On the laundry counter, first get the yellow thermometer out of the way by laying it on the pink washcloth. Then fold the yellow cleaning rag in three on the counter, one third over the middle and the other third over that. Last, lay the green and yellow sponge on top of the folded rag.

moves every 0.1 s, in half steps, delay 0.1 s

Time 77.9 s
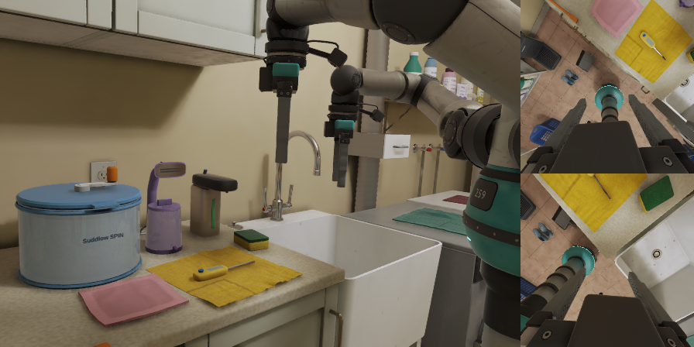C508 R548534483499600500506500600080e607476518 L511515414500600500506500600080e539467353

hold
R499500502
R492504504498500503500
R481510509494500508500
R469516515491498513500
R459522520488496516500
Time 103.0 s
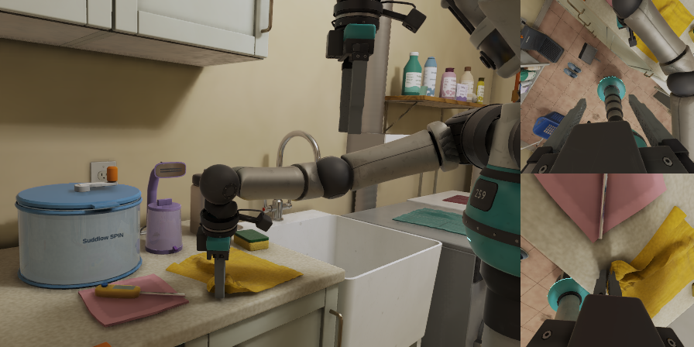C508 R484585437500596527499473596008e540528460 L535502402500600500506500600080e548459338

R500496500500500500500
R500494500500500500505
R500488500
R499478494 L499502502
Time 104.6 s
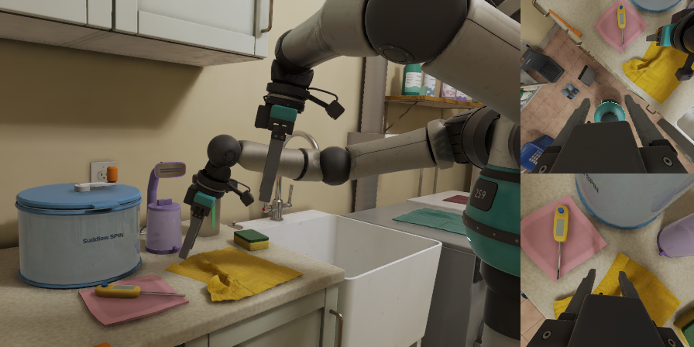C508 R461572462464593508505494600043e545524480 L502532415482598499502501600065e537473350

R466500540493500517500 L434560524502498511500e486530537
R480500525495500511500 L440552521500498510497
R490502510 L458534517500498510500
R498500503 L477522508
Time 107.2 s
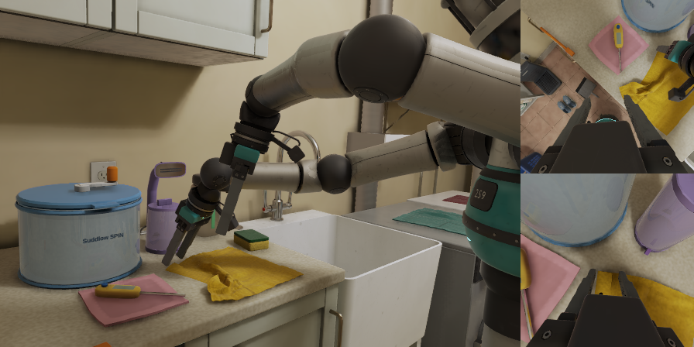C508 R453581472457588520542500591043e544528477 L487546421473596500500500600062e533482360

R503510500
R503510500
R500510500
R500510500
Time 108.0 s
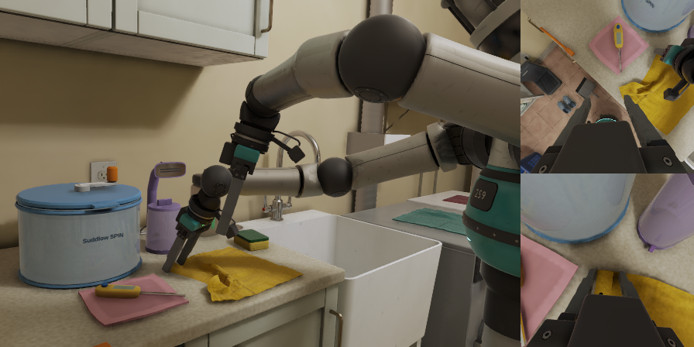C508 R453585472457588520542500591043e545530476 L487546421473596500500500600062e533482360

R500500500
hold
hold
hold
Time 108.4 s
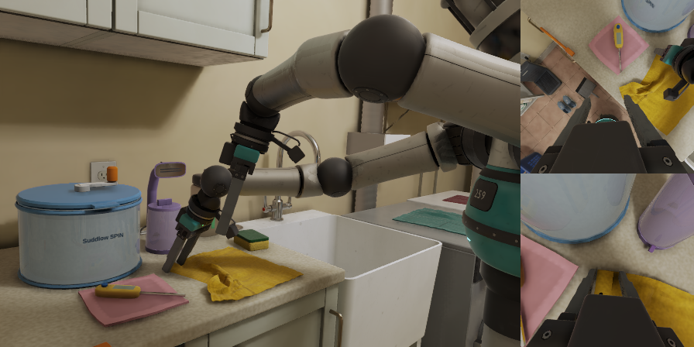C508 R454585472457588520542500591043e545530476 L487546421473596500500500600062e533482360

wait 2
R502498501
R500496500500500500491
R498496496
R495496489500500500482
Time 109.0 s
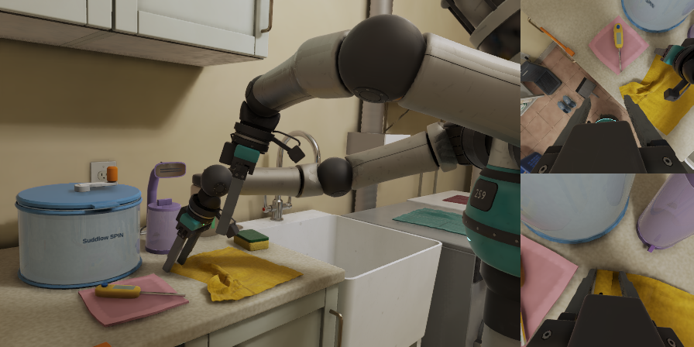C508 R454585472457588520542500591039e545530476 L487546421473596500500500600062e533482360

R494498488
R495500489500500500492
R496500492
R496500492500500500491
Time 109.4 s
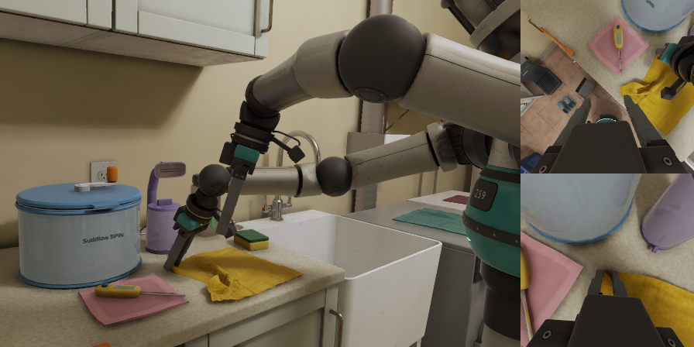C508 R453584470458588520542500591017e544529474 L487546421473596500500500600062e533482360

R495500489
R497500490500500500495
R497500493500500500495
R496500495
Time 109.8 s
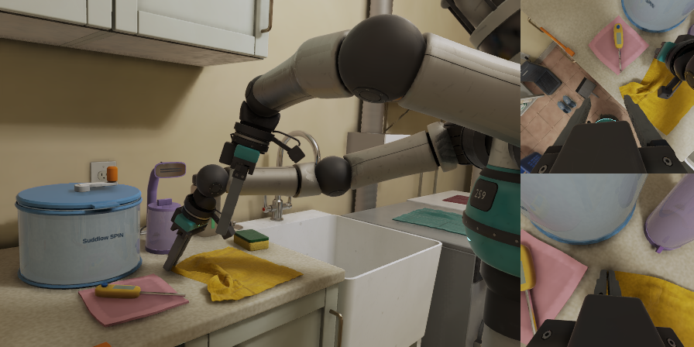C508 R452584468458588520543500591003e543529472 L487546421473596500500500600062e533482360

hold
hold
hold
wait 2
R496498505503494502500 L499508504
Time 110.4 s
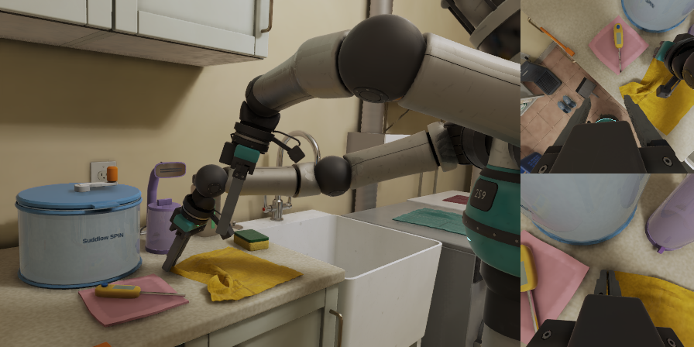C508 R451584467458588520542500591003e542528471 L487546421473596500500500600062e533482360

R491494509508488503500 L497518508
R485492511509480504500 L497534515
R479490512511474505500 L495546521
R478492514511472508500 L494556525
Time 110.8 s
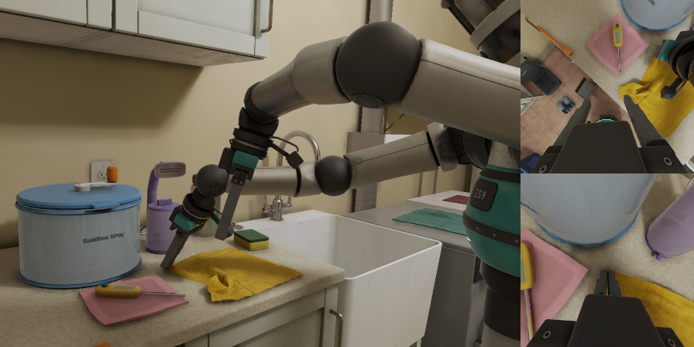C508 R450583469454587520535497594003e543528472 L486550422473596500500500600062e532484362

R478496514511472508500 L491560526
R480500510510476507500 L491562526
R486502505505484506500 L491560526
R493502503502492504500 L493558527
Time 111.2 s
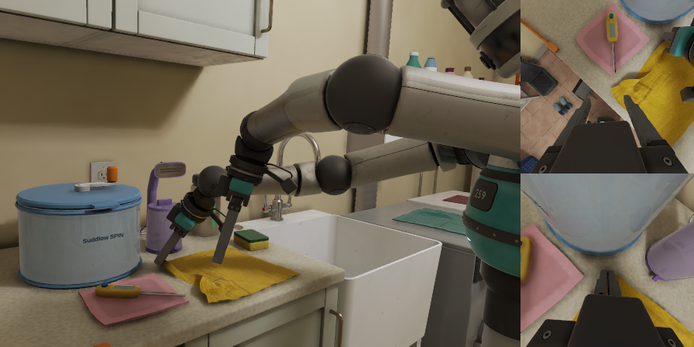C508 R445582472446582517516490598003e544528474 L485563428473596499500500600062e531492369

L494552525
L496538516
L497524508
L499510504
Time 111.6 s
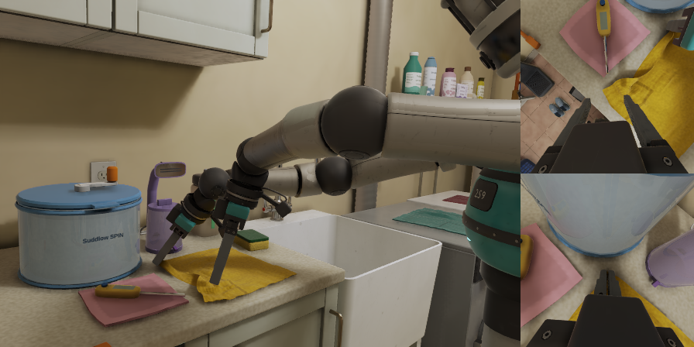C508 R444582472444581516513490599003e544529475 L483574433473596499499500600062e531499375

hold
hold
L500500500
hold
R500500500497498500500 L496504502500506500500
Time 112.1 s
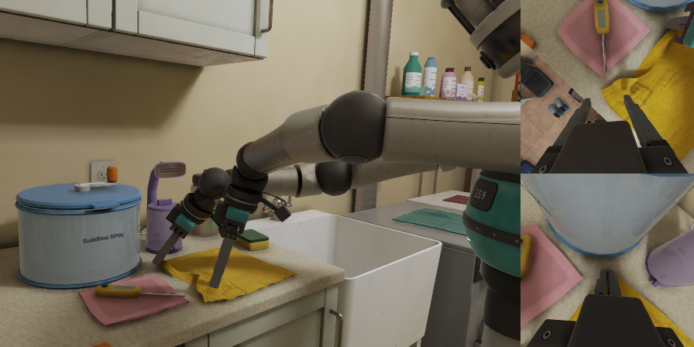C508 R444582472444581516513490599003e544529475 L483575433473596500500500600062e531500376

R500500500492496501500 L493510503502512501496
R499500502486494499500 L491514506502520501500
R500500500482494502500 L487518508499526502497
R500500500479494502500 L486520509499530502500
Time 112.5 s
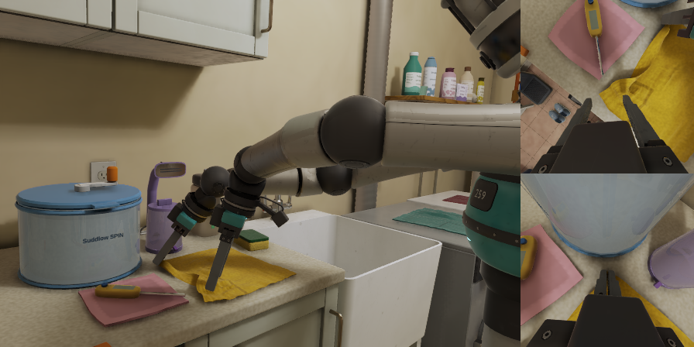C508 R444582472443582508510497599003e545529476 L482577434472596503511500599055e531502375

R502502501479494502500 L489520509500530503500
R500500500484494501500 L489516505502524501500
R500500497489496502500 L493512503500516500500
L495506504500508500500
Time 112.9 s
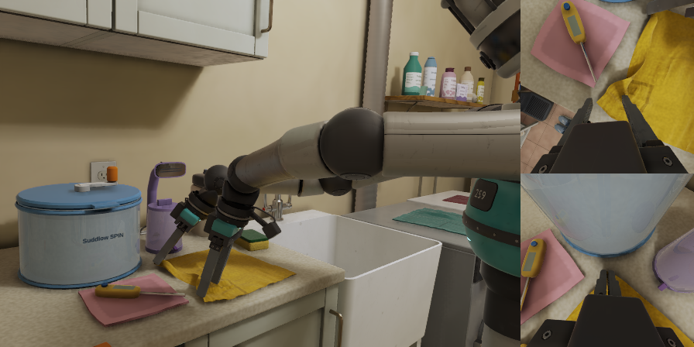C508 R444582472442581495506510599003e546529479 L479581435472596509530500596055e531505376

hold
L500500500
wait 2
L500502500
L500510500503500500500
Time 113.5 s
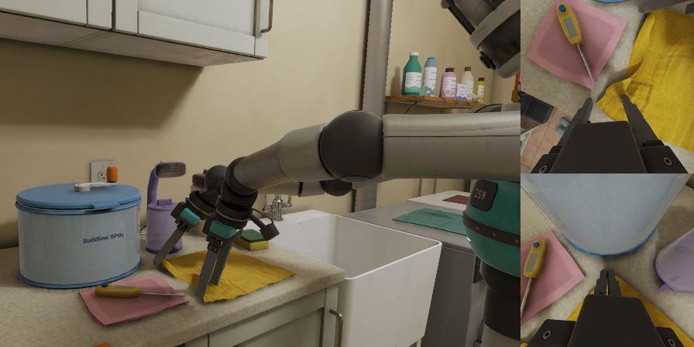C508 R444582472441581494505512599003e546530479 L479581436472596509532500595055e531506376

L500518500
R500500500 L498522499
L497520500
L496512502
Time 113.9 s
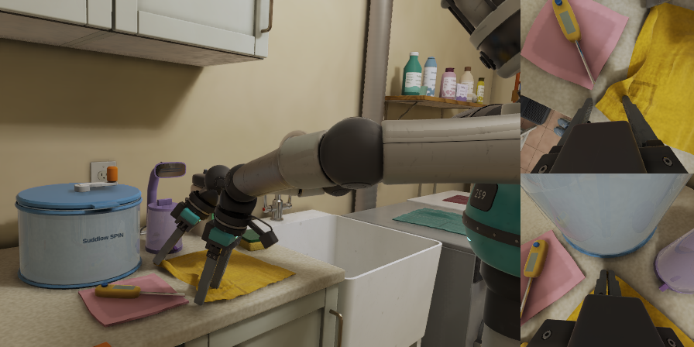C508 R444582472441581494505512599003e546530479 L479585436473596510532499595055e532508376

L499508502
hold
hold
L500508500
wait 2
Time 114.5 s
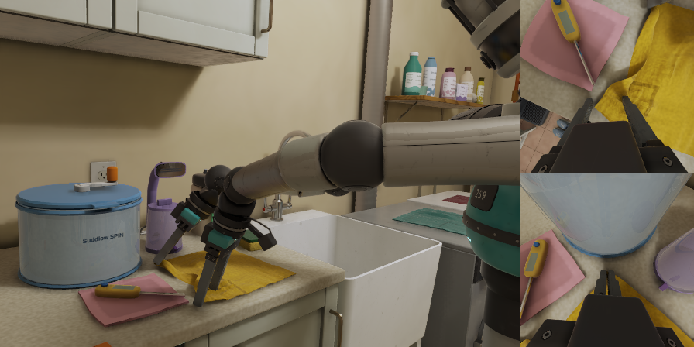C508 R444582472441581494505512599003e547530479 L478586436473596511532498595055e532509376

L500508500500500497500
hold
L502508501500500500491
L504508505
L506508509498500499490
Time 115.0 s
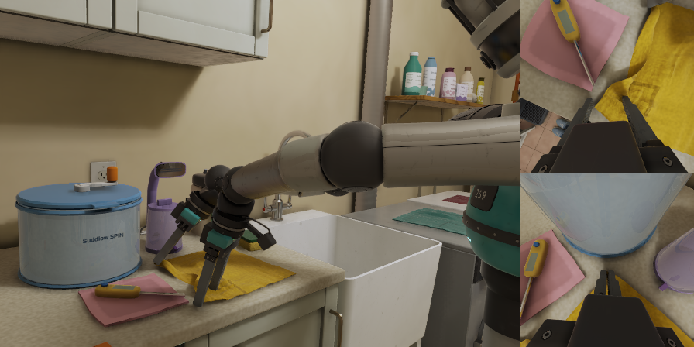C508 R444582472441581494505512599003e547530479 L478586436473596512532497595051e532509376

L505508511498500499490
L505508511498500499490
L504508508
L504508508500500500490
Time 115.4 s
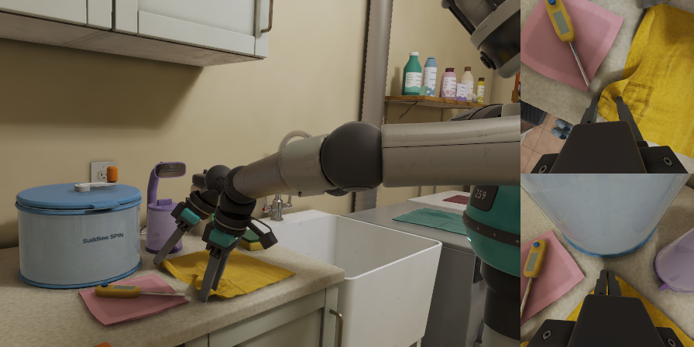C508 R444582472441581494505512599003e546530479 L479586438473596512532497595031e532510378

L505508511500502500490
L505508506498500499490
L506508509
L503508507498500499496
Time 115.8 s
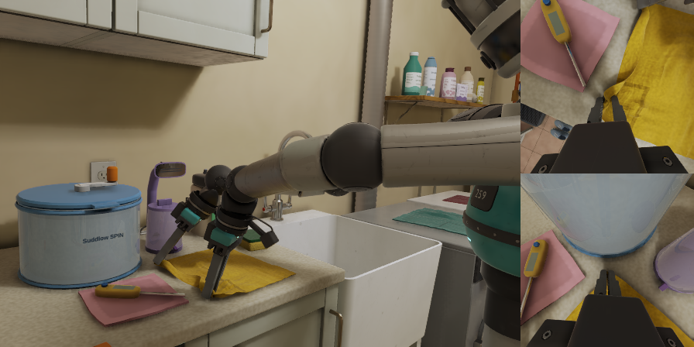C508 R444582472441581494505512599003e546530479 L479586440473596512532497595013e533510380

L504508508
L504508508501500498495
L506508509
L503508507
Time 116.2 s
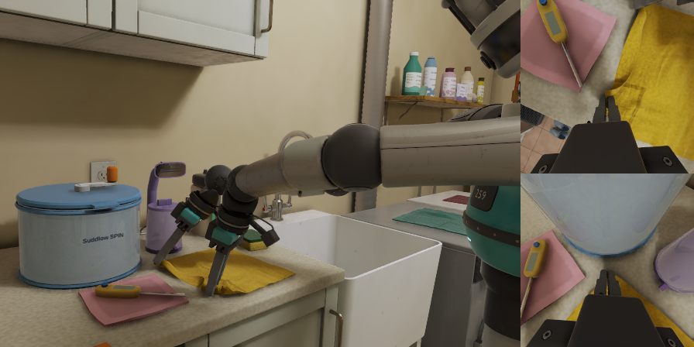C508 R444582472441581494505512599003e546530479 L480586442474596512532497595003e533510381

hold
hold
hold
R500496503500508497500 L503502502499504502500
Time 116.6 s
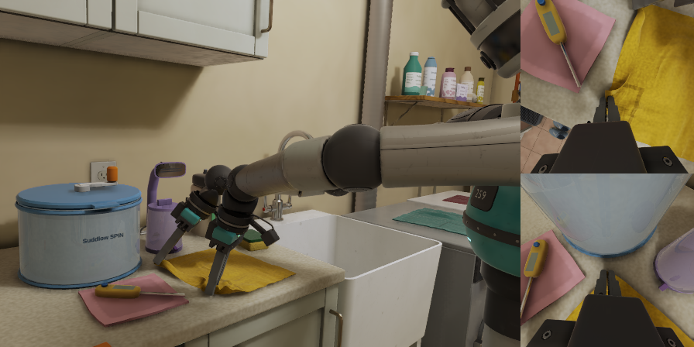C508 R444582472441581494505512599003e546530479 L480586442474596512532497595002e533510382

R503492507498516496500 L504496501499508504500
R505484511497524493500 L506488499501514508500
R507480515499532492500 L506478499503516510500
R508478513497534493500 L507476500502518511500
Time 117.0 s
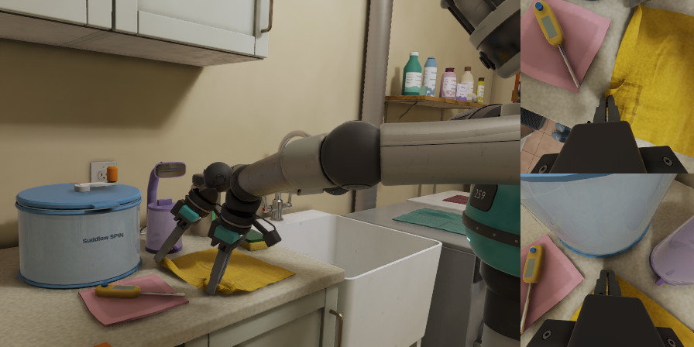C508 R445580473443582499516513598003e546529479 L481585442471595514537498593002e532509379

R508480516497534493500 L508474503502520511500
R512482521496534492500 L511474508503524512500
R516480522494534491500 L513474512502526514500
R520482527491534491500 L520474517504528515500
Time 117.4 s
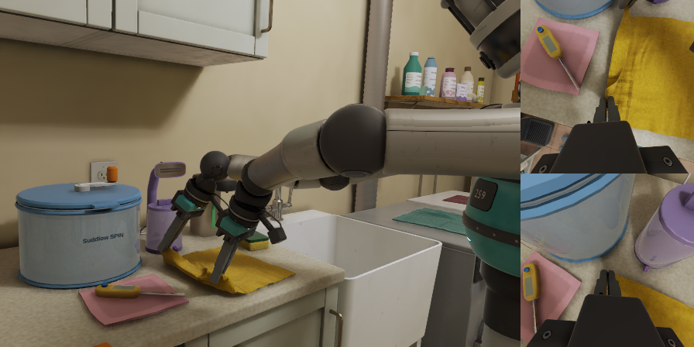C508 R447576477449586510541513590003e544526478 L482579443466592520551500586002e531504372

R521484530491532491500 L524474522504530515500
R518488526493526493500 L520478520503526512500
R513492517494518495500 L515484513503518510500
R507496510497510498500 L509492509504510505500
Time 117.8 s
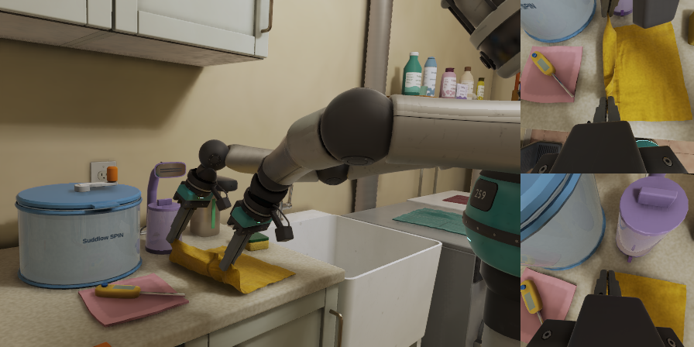C508 R451572482458589516561515578003e543523478 L487574447461587530567504574002e530500368

hold
hold
hold
R500500500
R505502506501500498500 L506502505499500502500
